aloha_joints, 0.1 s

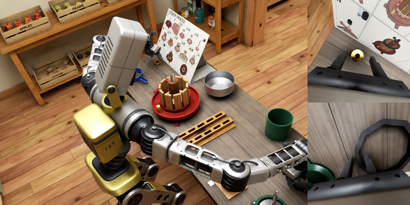R joints 76 72 -87 61 -88 78 -93, 431 -574 31, 0 0 -100, 99 -15 0, 33. L joints 97 57 -119 62 -80 52 15, 573 484 51, 34 6 -94, 18 -98 0, 68. Torso joints 349. Base. Camera -253 -817 1139, 36 63 -69, 78 -61 -16
[1.687, 0.988, -2.076, 1.081, -1.403, 0.907, 0.257, 0.62, 1.325, 1.259, -1.527, 1.064, -1.541, 1.367, -1.618, 0.30, 0.349, 0.000, 0.000, 0.000]

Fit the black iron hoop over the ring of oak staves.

[1.687, 0.989, -2.076, 1.080, -1.402, 0.907, 0.257, 0.62, 1.308, 1.253, -1.529, 1.055, -1.536, 1.346, -1.622, 0.30, 0.349, 0.000, 0.000, 0.000]
